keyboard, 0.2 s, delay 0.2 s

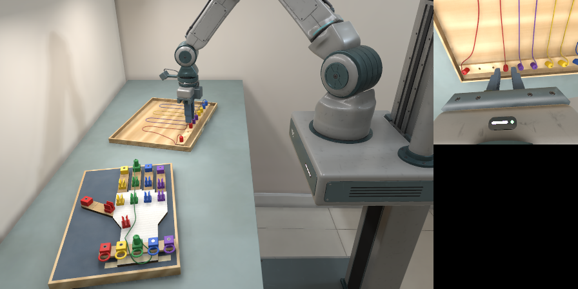R -99 511 1104, 0 100 1, 23 -1 97, 23. Base. Camera 569, 0 49 87, 100 1 0

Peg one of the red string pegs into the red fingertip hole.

> f8
